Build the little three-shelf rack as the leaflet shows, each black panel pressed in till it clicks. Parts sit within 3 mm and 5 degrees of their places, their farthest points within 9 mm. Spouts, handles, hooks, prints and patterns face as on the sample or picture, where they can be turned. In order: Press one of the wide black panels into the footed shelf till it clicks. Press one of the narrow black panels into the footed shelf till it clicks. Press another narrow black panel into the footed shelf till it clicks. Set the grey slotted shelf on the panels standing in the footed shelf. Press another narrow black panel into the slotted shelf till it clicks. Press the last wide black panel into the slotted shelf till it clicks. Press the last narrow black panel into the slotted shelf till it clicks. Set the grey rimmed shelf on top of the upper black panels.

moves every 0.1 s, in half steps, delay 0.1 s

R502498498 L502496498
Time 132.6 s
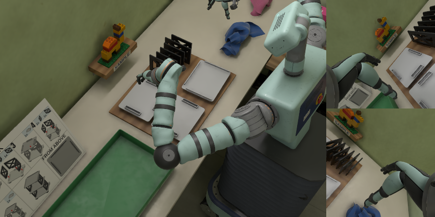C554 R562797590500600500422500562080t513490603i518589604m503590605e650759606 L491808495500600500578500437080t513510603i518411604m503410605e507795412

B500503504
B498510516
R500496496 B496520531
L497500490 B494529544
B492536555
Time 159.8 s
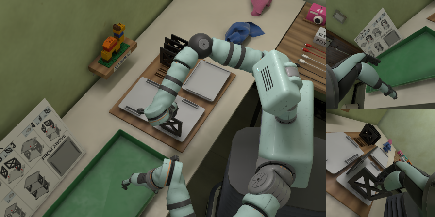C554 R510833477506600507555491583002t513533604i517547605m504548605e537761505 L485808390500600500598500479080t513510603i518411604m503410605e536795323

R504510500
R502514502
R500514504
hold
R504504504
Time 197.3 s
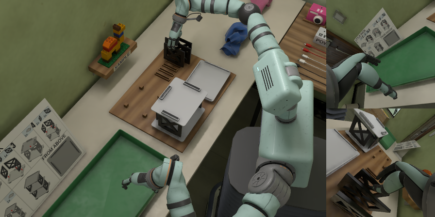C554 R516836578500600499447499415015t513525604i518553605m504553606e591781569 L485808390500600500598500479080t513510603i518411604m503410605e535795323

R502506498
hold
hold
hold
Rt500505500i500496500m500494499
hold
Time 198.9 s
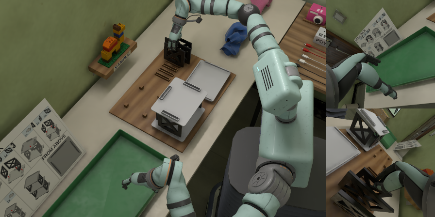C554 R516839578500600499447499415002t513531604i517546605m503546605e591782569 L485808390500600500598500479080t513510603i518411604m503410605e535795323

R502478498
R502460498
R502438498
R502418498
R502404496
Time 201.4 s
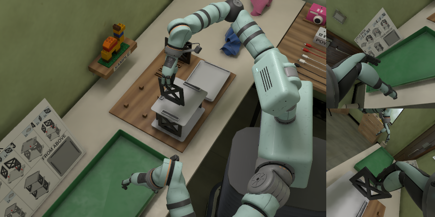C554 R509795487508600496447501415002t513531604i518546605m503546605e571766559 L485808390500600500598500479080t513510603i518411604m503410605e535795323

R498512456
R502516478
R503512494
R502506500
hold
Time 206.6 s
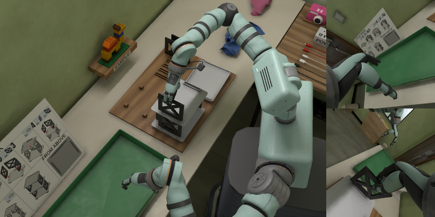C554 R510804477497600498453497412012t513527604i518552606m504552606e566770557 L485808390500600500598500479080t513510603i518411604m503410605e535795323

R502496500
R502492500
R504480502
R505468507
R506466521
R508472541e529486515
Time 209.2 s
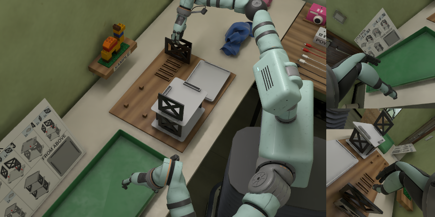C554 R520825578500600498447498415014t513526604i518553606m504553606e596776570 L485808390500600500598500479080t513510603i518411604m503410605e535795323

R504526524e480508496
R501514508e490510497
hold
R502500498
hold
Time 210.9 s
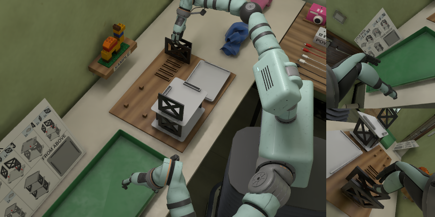C554 R520834584500600500447500415014t513526604i518553606m504553606e593779570 L485808390500600500598500479080t513510603i518411604m503410605e535795323

R502516496
R500510498
R502506498
hold
hold
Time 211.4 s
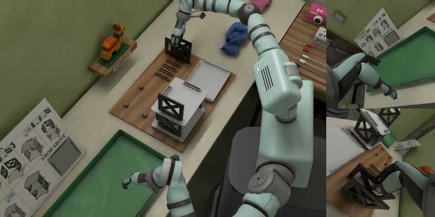C554 R520838584500600500447500415014t513526604i518553606m504553606e592781570 L485808390500600500598500479080t513510603i518411604m503410605e535795323

hold
Rt500504500i500494499m500494499
hold
Rt500504500i500494500m500495500
Rt500504500i500496500m500496500
Rt500499500i500495500m500495500
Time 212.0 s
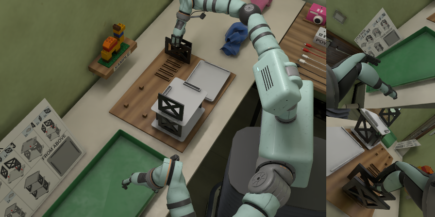C554 R520838584500600500447500415005t513529605i518547606m504547605e592781570 L485808390500600500598500479080t513510603i518411604m503410605e535795323

Rt500503499i500498499m500499499
Rt501509497i499496498m500499499
Rt502516495i499494497m500499498
R502496498i499493497m500497498
R502492498t501513495i499492497m500495498
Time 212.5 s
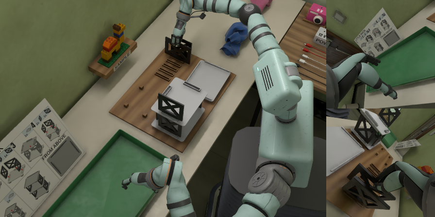C554 R520838584500600500447500415003t513531604i518546605m504547605e592781570 L485808390500600500598500479080t513510603i518411604m503410605e535795323

R502480498
R502462498
R501446492500498500500
R500434484500492500500
R497436472500484502500
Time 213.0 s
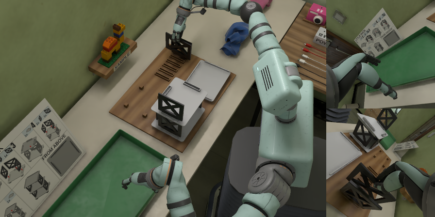C554 R520830583500600500448500415002t513531604i517546605m503546605e593779570 L485808390500600500598500479080t513510603i518411604m503410605e535795323

R494446457500476502500
R493456445502470502500
R492462439502466502500
R492464439500464502500
R492464439500464502500
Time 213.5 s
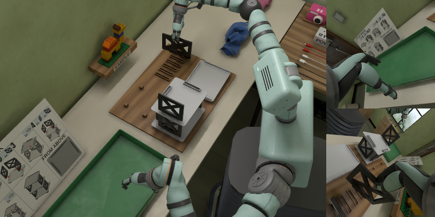C554 R518817570498600501472500404002t513531604i517546605m503546605e591774569 L485808390500600500598500479080t513510603i518411604m503410605e535795323

R492464439500464502500t500512496i500490496
R492464437500464502500
R494464437498466502500
R494466439498466502500
R492466439500464502500
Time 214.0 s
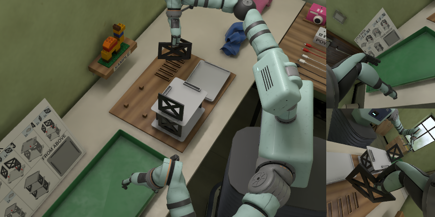C554 R515808554496600500506500400002t512531604i517546605m503546605e585771566 L485808390500600500598500479080t513510603i518411604m503410605e535795323

R492466439500464502500
R492464439500464502500
R492464439498464502500
R494464439498466502500
R494466439500466502500
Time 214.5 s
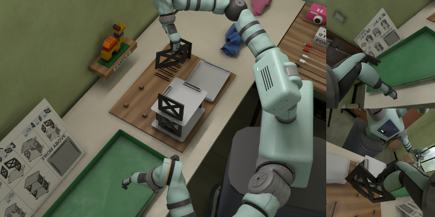C554 R512799537495600497540500408002t512531604i517546605m503546605e575767561 L485808390500600500598500479080t513510603i518411604m503410605e535795323

R492466439500464502500
R492464439498464502500
R492464441498466502500
R494466441498466502500
R494470441498466502500
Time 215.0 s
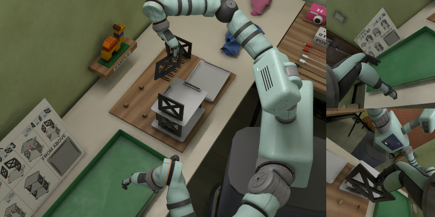C554 R509790520494600495569500427002t512531604i517546605m503546605e564761553 L485808390500600500598500479080t513510603i518411604m503410605e535795323

R493474445498468502500
R496492455498474502500
R499518470498482500500
R500540484500490500500
R502550496500496502500
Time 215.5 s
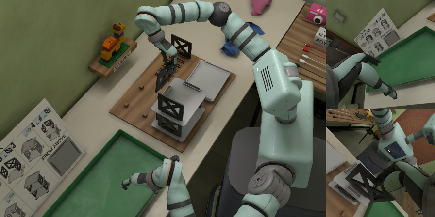C554 R507790508496600492584500446002t512531604i517546605m503546605e556757544 L485808389500600500598500479080t513510603i518411604m503410605e535795323

R504542500
R504524500
R504510500
hold
R504498500
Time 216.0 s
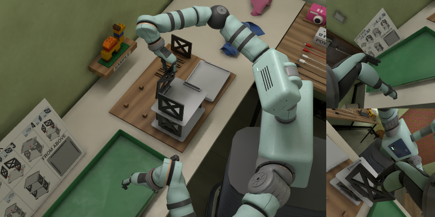C554 R507798508495600492585500447002t512531604i517546605m503546605e555763546 L485808390500600500598500479080t513510603i518411604m503410605e536795323

R502498500
hold
hold
hold
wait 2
R506498501
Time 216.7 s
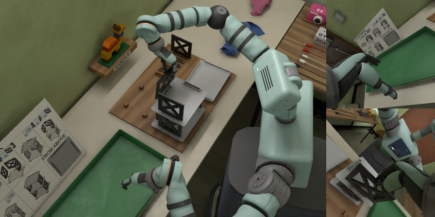C554 R507798508495600492585500447002t512531604i517546605m503546605e555763546 L485808390500600500598500479080t513510603i518411604m503410605e536795323

hold
R504498502
hold
hold
R502498500498500498500
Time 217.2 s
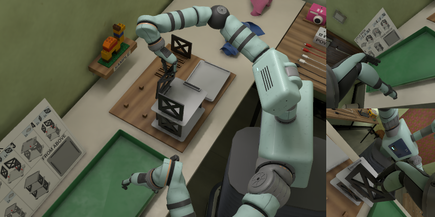C554 R507799508495600492585500447002t512531604i517546605m503546605e556763546 L485808390500600500598500479080t513510603i518411604m503410605e536795323

R502500500496500496500
R500502500494498495500
R500504500
R502506500498500498500
R502506500500500498500
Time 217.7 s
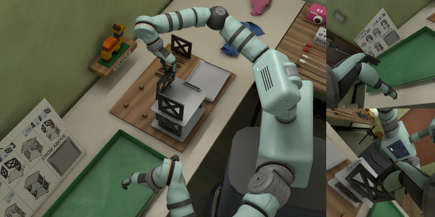C554 R507800508498599489585496448002t512531604i517546605m503546605e555764545 L485808390500600500598500479080t513510603i518411604m503410605e536795323

R504506500504500498500
R504504500506500497500
R500502496507500495500
R499502492509500495500
R499504490508500497500
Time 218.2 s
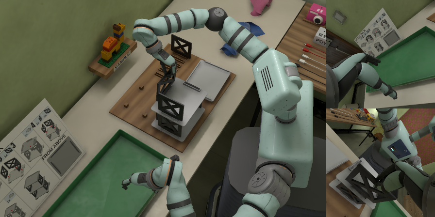C554 R507802508501600492585495447002t512531604i517546605m503546605e553764543 L485808390500600500598500479080t513510603i518411604m503410605e536795323

R499504492
R500500496502500500500
hold
hold
hold
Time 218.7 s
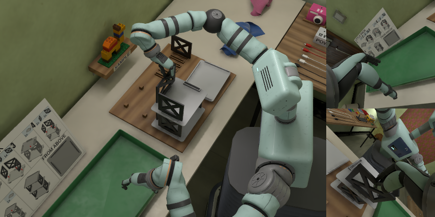C554 R506803506503600497585496447002t512531604i517546605m503546605e551764541 L485808390500600500598500479080t513510603i518411604m503410605e536795323

R502504500t502515495i500490496m501494497
R502510500t502516494
R504512500i499489495m500493496
R504514500
R502512502m500494497
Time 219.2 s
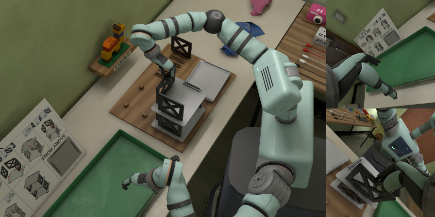C554 R506804506503600497585496447001t513531604i518545605m504545604e551765541 L485808389500600500598500479080t513510603i518411604m503410605e536795323

R502512502500500498500
R502504502
R502498502t502518493m500495498
R504498502
R504498502
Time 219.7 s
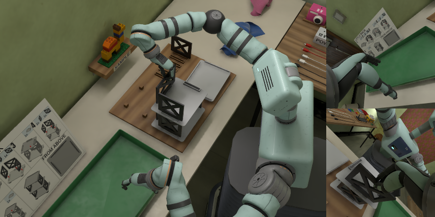C554 R506804506504600497585495447002t512531604i517545605m503546605e551765541 L485808390500600500598500479080t513510603i518411604m503410605e535795323

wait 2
Rt501509497i500494498m501497499
Rt500501500i500500501m500499500
Rt500499500i500501500m500501500
Rt500498500i500501500m500502500
Ri500502499m500502499
Rt500498500i500503500m500503500
